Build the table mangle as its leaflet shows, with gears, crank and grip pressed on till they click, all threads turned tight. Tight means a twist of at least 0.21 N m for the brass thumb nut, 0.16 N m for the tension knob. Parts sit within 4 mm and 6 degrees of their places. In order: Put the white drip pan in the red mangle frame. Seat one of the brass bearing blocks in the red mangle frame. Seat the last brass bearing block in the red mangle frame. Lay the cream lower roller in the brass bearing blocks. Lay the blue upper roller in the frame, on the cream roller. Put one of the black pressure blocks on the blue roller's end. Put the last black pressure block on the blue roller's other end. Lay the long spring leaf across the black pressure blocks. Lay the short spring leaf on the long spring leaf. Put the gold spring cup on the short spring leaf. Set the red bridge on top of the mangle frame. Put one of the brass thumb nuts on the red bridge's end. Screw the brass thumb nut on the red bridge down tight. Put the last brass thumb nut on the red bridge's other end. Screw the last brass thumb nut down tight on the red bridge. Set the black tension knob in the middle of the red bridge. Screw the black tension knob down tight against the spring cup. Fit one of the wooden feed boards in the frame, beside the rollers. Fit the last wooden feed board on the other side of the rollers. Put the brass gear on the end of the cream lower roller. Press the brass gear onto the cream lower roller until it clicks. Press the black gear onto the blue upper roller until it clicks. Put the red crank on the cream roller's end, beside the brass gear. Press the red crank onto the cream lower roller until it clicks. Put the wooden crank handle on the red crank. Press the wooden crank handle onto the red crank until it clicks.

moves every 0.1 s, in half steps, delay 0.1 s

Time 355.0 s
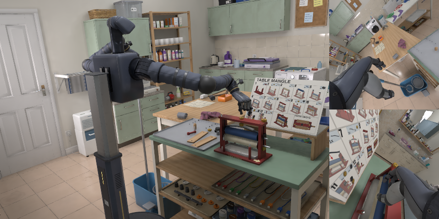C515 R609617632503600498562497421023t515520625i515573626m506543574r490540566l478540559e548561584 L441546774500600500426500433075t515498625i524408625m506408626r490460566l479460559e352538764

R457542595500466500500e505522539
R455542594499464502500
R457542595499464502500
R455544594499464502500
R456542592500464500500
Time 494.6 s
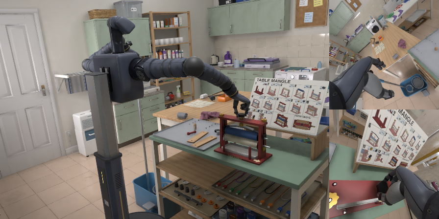C515 R600613615499600500599501513018t515524624i515570626m506545563r490542556l478541551e531535552 L441546774500600500426500433075t515498625i524408625m506408626r490460566l479460559e352537763

R500498500500600500500
R500498500500602500500t501515497i502484496
R500498500497602501500t501506499i501494499e542580575
R499498502497598501500t501500500i500501500r500499500
R499498502497566501500t501499500i500503500
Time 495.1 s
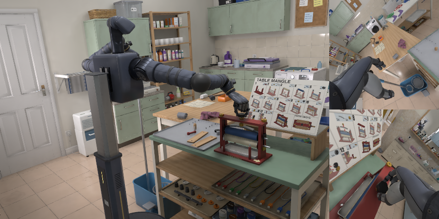C515 R600613615500600501571500429020t515522624i515569626m506545563r490543556l478542550e539555564 L441546774500600500426500433075t515498625i524408625m506408626r490460566l479460559e352537763

R499498502499524502500t501498500i500504500
R498498499500470500500t501497500i500504500
R499498497500426500500t500495500i500505500m500499505r500500503l500499503
R497500497499404502500t500497500m500498507r500499504
R498500499499398502500i500501500m500499509r500498507l501498506
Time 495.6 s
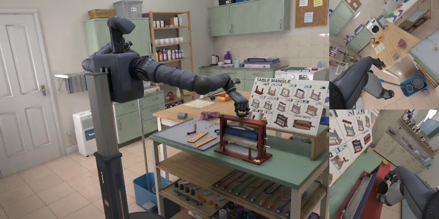C515 R601613615501600500568499427026t516519624i515575626m506544564r490542556l478541551e540556565 L441546774500600500426500433075t515498625i524408625m506408626r490460566l479460559e352537763

R499500502502398501500r500500504l501499503
R499500502502398501500m500501504r500500504
R497500501502406501500r500500502l500500502
R498500499502414501500r500500502
R499500497502422501500m500500501r500500502
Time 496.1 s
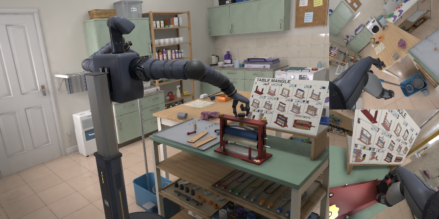C515 R600613615500600499600500510028t515517624i515576626m506544573r490541564l479540556e531536552 L441546774500600500426500433075t515498625i524408625m506408626r490460566l479460559e352537763

R501498498502434501500l500500502
R503498499503444499500r500499501
R502500501503448499500r500499501
R503500499500450500500l501500501
R500498500500448500500
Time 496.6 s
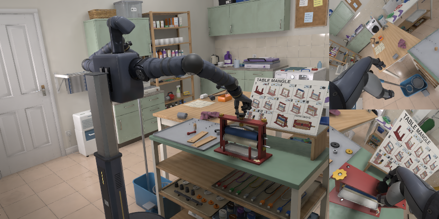C515 R600613615500600500577500564028t515517624i515576626m506544574r490540566l478539559e529530551 L441546774500600500426500433075t515498625i524408625m506408626r490460566l479460559e352537763

R499498502500444500500
R499500502500442500500
R499502502502430501500
R500500500502416501500
R502500501500406500500
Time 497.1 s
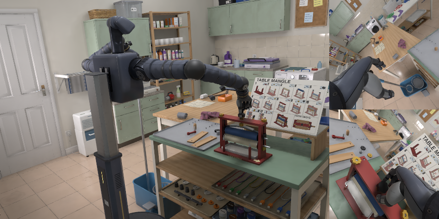C515 R600613615500600499532501595028t515517624i515576626m506544574r490540566l479539560e532538553 L441546774500600500426500433075t515498625i524408625m506408626r490460566l479460559e352537763

R502500501500400500500
R500502500500398500500
R497502501497400501500
R497498501497428501500
R499498502497468501500
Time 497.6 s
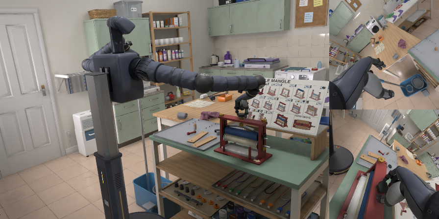C515 R600613615500600501445499584028t515517624i515576626m506544574r490540566l479539560e544557572 L441546774500600500426500433075t515498625i524408625m506408626r490460566l479460559e352537763

R499500497
hold
hold
hold
R502500501498496499500t500505500i500494500
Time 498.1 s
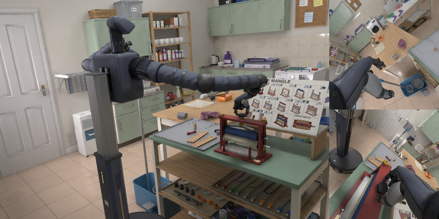C515 R600613615500600500434500575028t515517624i515576626m506544574r490540566l479539560e546558577 L440546774500600500426500433075t515498625i524408625m506408626r490460566l479460559e352537763

R500500500498494499500
R499500502500498500500i500493500
R500500500500512500500t500504500i500493500
R501500498500548500500i500498499e476482449
R499500497501582498500t500506499i501492498m500500499r500500499l500500499
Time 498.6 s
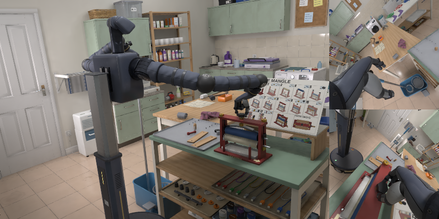C515 R600613615500600500435500576021t516521624i515570626m507544574r490540566l479539560e546558577 L441546774500600500426500433075t515498625i524408625m506408626r490460566l479460559e352537763

R500500496501600498500t501513497i502486496m500500497r500500497l500500497
R499498497501604498500t502518495i502479494
R499498497503602499500t503517496m500500497r500500497l501500497
R499498497503598499500m500500497r500500497l501501498
R501498498500584500500m500500497r500500497l501501498
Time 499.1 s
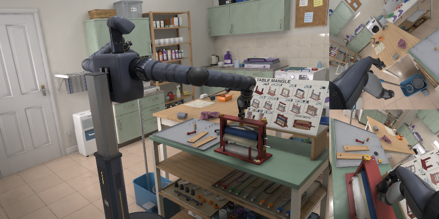C515 R600613615500600499515501599018t515524624i514570625m507544571r490540563l479539557e534543555 L441546774500600500426500433075t515498625i524408625m506408626r490460566l479460559e352537763

R499498497500566500500m500500497r500500497l500500498
R499498497501554498500m500500497r500500497l500500498
R499498497501552498500
R498498499500552500500m500500497r500501498l500501498e496484498
R498498499500550500500
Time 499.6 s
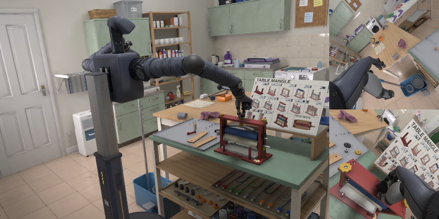C515 R601613615500600500570500572018t516524624i514569625m507544566r491540559l479540553e530531551 L441546774500600500426500433075t515498625i524408625m506408626r490460566l479460559e352537763

R498498499501550498500
R498498499498552499500m500501498r499501499l500501499
R498498499498564499500
R498498499499578497500
R500498500499588497500t501509498i502489498
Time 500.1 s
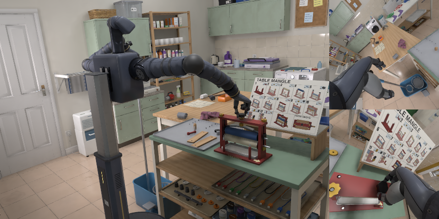C515 R600613615499600500596501529019t515524624i514569625m507545563r490541557l478542552e530532551 L441546774500600500426500433075t515498625i524408625m506408626r490460566l479460559e352537763

R500498500500596500500t500501500i500499500m500499501
R500498500500584500500t500499500i500502500r501500500
R500498500498548499500t500498500i500502500
R500498500498502499500t501497500i500503500
R498498499498456499500t501495500i500506500m500500502r500499502l500499501
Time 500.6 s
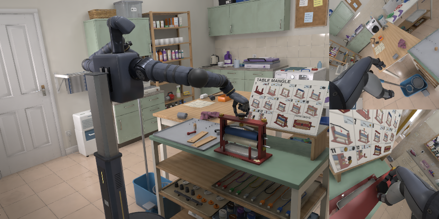C515 R600613615500600501592500461022t515521624i514572626m507544564r491541557l478542551e535547557 L441546774500600500426500433075t515498625i524408625m506408626r490460566l479460559e352537763

R499500497498426499500t500495500i500505500m500500506r499499504l501497503
R499500497499414502500t500498500l501497504
R498500499501416503500i501500500m499500506l500499506
R500500500502426501500m499500505r500501504
R500500500502436501500
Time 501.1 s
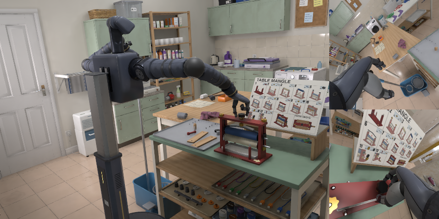C515 R600613615499600499598501520029t515517624i515577626m507544570r490540561l479539556e530533552 L440546774500600500426500433075t515498625i524408625m506408626r490460566l479460559e352537763

R501498498500442500500m500500502l500500502
R501498498501446498500r500500502
R501500498501448498500m500500501l501500501
R500500500502454501500r500499501
R501500503502474501500r500499501
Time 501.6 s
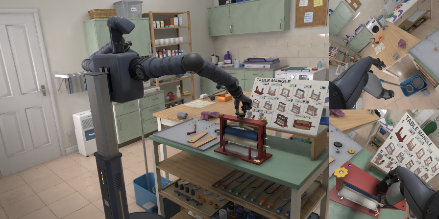C515 R600613615500600499574500568028t515517624i515577626m506544574r490541565l478539560e530529551 L441546774500600500426500433075t515498625i524408625m506408626r490460566l479460559e352537763

hold
R497500501500498500500
hold
hold
hold
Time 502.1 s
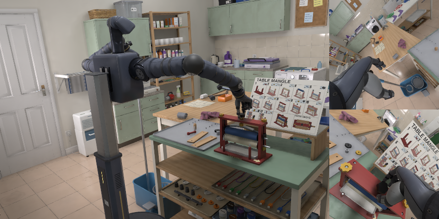C515 R600613615500600500565500576028t515517624i515577626m506544574r490540566l479539560e530531551 L441546774500600500426500433075t515498625i524408625m506408626r490460566l479460559e352537763

hold
hold
hold
R498498499500502500500t500502500i500497500
R498498499500504500500t500505500i500494500
R500500500500506500500
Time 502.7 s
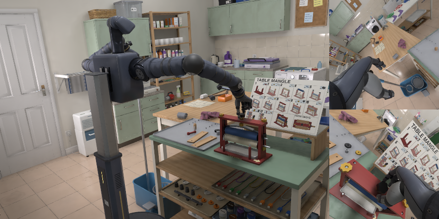C515 R600613615500600500566500575027t515518624i516575626m506544574r490540566l479539560e530531551 L441546774500600500426500433075t515498625i524408625m506408626r490460566l479460559e352537763

R500500500500506500500t500504500i500494500
R500500500500504500500t500504500i500498500
hold
Rt499500500i500497499
Rt501518495i502479494m500500499r500500499l500500499
Rt503536486i505462484m500500497r500500497l500500497
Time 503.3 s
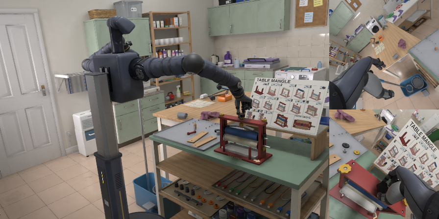C515 R600613615500600500568500573020t515523624i516571626m506544574r490540566l479539560e530530551 L441546774500600500426500433075t515498625i524408625m506408626r490460566l479460559e352537763

Rt506547476i509452473
R499500497500504500500m500500497r500500497l501500497
R499500497500520500500m500500497r500500497l501501498
R501500498498540499500t506544477i509452473m500500497l501501498e498494499
R502500501498550499500t505543478i509450473m500500497r500500497l500500498
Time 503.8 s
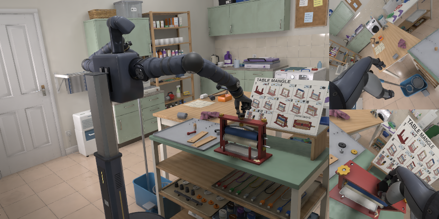C515 R600613615500600500575500566015t516528623i515572625m506544569r490540561l479540556e529529551 L440546774500600500426500433075t515498625i524408625m506408626r490460566l479460559e352537763

R504500502500556500500
R504498502500560500500m500500497r500501497l500500498
R504498500500566500500
R504498500501572498500m500500497r500501498l500501498
R504498500501574498500
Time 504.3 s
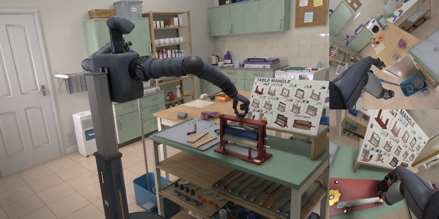C515 R600613615500600500599500516015t515528623i516572625m506544565r490541558l479540553e530532551 L440546774500600500426500433075t515498625i524408625m506408626r490460566l479460559e352537763

R505498498500572500500
R505498498497560501500m500501499r499501499l500501499
R503498497497544501500
R504498495498536499500
R502498494500534500500t510542478r500502499e514524519
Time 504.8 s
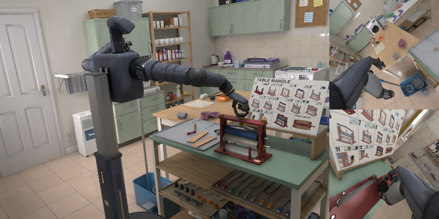C515 R600613616500600500593500464015t511528623i516571625m506545563r490542556l478542551e535546556 L441546774500600500426500433075t515498625i524408625m506408626r490460566l479460559e352537763

R502498494499532502500
R502498494499532502500
R502498494497534501500
R501498494497536501500t513543478
R501498494499534502500
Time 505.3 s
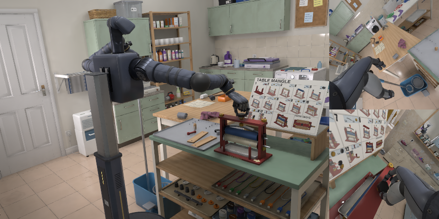C515 R600613616500600500579500439015t509528623i517571625m506545563r490543556l478542551e538553562 L441546774500600500426500433075t515498625i524408625m506408626r490460566l479460559e352537764

R501498494500534500500
R499498493500524500500t516543478i507451474
hold
Rt518543477
hold
R499500497500500500500
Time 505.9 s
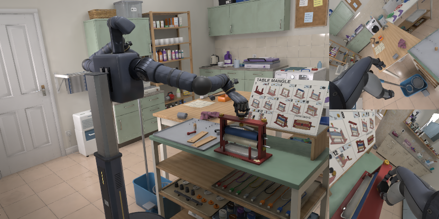C515 R600613616501600500567500425015t508528623i518571625m506545563r490543556l478542551e540558566 L441546774500600500426500433075t515498625i524408625m506408626r490460566l479460559e352537764

hold
Rt519543477
hold
R500500500500500500500t520544476i508451474
hold
hold
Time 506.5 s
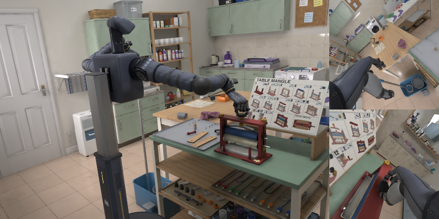C515 R600613616502600501568499427015t509528623i517571625m506545563r490543556l478542551e540558566 L441546774500600500426500433075t515498625i524408625m506408626r490460566l479460559e352537764

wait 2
Rt514527491i503470490
Rt501503500i500497500
Rt500499500i500502500
Rt500498500i499503500
Rt501498500i499504500
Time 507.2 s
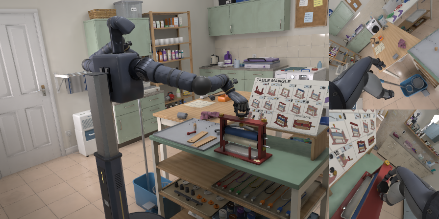C515 R600613616502600501568499427019t508525623i517573625m506545563r490543556l478542551e540558566 L441546774500600500426500433075t515498625i524408625m506408626r490460566l479460559e352537764

Rt502492500i499506500m500499502r500499502l500499501
Rt505491500i499507500m500499506r500498504l501498503
Rt505494501i499503500r500497505l501498506
Rt504498501i499498500m500500506r500499506l500500504
Ri499496500m500500505l500500502
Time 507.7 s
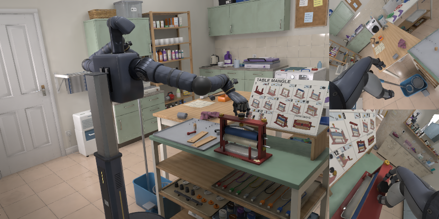C515 R600613616502600501568499426030t513517624i516580625m506543569r490541560l479540555e540558566 L441546774500600500426500433075t515498625i524408625m506408626r490460566l479460559e352537764

Rt501500500m500500504r500501503l500500502
Rt501500500m500500503r500500502
Rr500500502
R499488497499502502500t501492500i500508500l500500501
R501464494498504504500t501491500i500510500r500499501l500500501
R500450496498496504500
